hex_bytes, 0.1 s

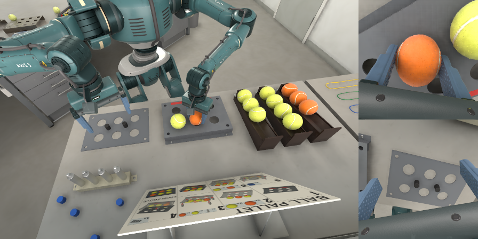R -232 387 316, 0 100 0, -82 0 -57, 110. L 41 567 452, 0 100 0, -84 0 54, 56. Base. Camera 626, -4 79 62, 100 6 0

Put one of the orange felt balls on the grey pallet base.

8008008008008008000008008008008008008007F8800800800
